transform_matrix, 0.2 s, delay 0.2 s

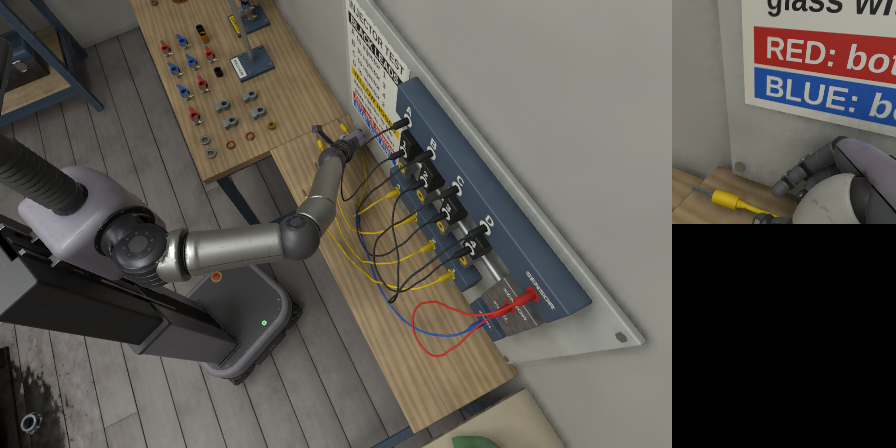R 656 -129 855, 28 64 -72, 91 -41 0, 9, tips 12 24 104, 13 55 105, 6 37 62, -8 34 55. Base. Camera 174 -617 1819, 24 31 -92, 66 -75 -8
matrix: 0.289 0.914 0.285 0.656 0.657 -0.406 0.636 -0.129 0.696 0.003 -0.718 0.855; gripper: 0.009; thumb: 0.012 0.024 0.104; index: 0.013 0.055 0.105; middle: 0.006 0.037 0.062; ring: -0.008 0.034 0.055
base: 0.000 0.000 0.000

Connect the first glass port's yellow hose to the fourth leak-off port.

matrix: 0.293 0.912 0.287 0.662 0.654 -0.410 0.636 -0.122 0.697 0.001 -0.717 0.850; index: 0.012 0.054 0.105; middle: 0.005 0.037 0.062; ring: -0.008 0.033 0.055
